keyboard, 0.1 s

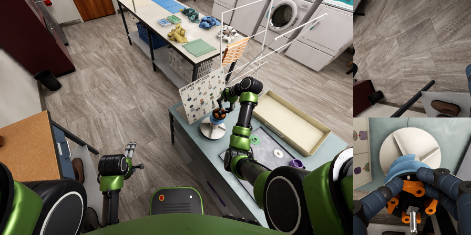R 292 669 497, 1 100 -2, 75 -3 -66, 18, tips 0 -19 145, 12 13 145, -12 20 147. L -233 722 208, -1 77 64, 1 64 -77, 126, tips 0 75 145, 12 -74 147, -12 -74 147. Base. Camera 915, 0 84 54, 100 0 0

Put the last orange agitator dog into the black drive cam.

R> x1 thumb 0 -2 0 index 0 1 0 middle 0 3 1
